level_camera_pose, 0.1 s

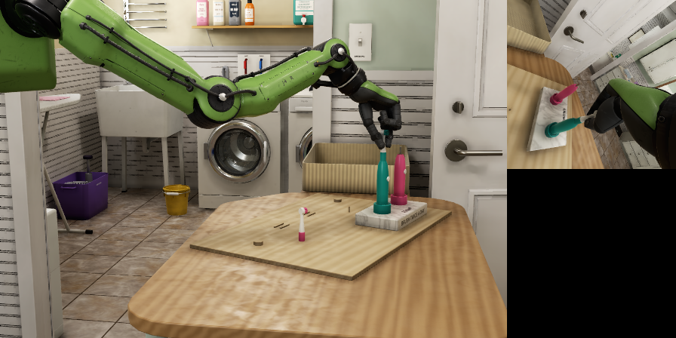R 282 241 1531, 19 96 -21, 89 -8 45, 0, tips 15 37 125, 16 54 125, 5 45 69, -10 41 60. Base. Camera 1292, 0 19 98, 100 1 0
R570560633519596479589492545000t500500500i500500500m500500500r500500500 B500500500

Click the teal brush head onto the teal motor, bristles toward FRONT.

R570563632518596478589494545000t500504499i501496498m500500504
